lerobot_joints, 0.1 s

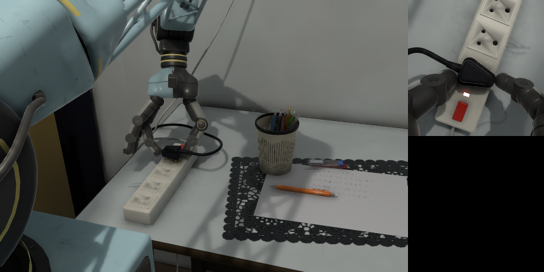R joints 8 73 37 67 145 -82 102, 753 125 62, -48 -11 -87, -31 95 5, 46, tips 0 -35 175, 30 94 176, 0 34 178, -30 94 176. Torso joints 549. Camera -111 -277 597, 82 31 -47, 33 -94 -4
{"j1.pos": 8.1, "j2.pos": 73.2, "j3.pos": 37.0, "j4.pos": 66.5, "j5.pos": 145.2, "j6.pos": -81.7, "j7.pos": 101.8, "grip.pos": 30, "thumb_x.pos": 0.0, "thumb_y.pos": -35.4, "thumb_z.pos": 175.4, "index_x.pos": 30.3, "index_y.pos": 94.2, "index_z.pos": 175.9, "middle_x.pos": 0.0, "middle_y.pos": 33.9, "middle_z.pos": 177.6, "ring_x.pos": -30.3, "ring_y.pos": 94.1, "ring_z.pos": 175.9, "t1.pos": 548.9}

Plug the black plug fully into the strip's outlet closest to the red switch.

{"j1.pos": 7.8, "j2.pos": 72.7, "j3.pos": 37.3, "j4.pos": 65.6, "j5.pos": 145.5, "j6.pos": -83.0, "j7.pos": 101.6, "grip.pos": 37, "thumb_x.pos": 0.0, "thumb_y.pos": -42.4, "thumb_z.pos": 175.4, "index_x.pos": 30.3, "index_y.pos": 105.8, "index_z.pos": 170.3, "middle_x.pos": 0.0, "middle_y.pos": 40.4, "middle_z.pos": 177.7, "ring_x.pos": -30.3, "ring_y.pos": 105.7, "ring_z.pos": 170.4, "t1.pos": 549.1}
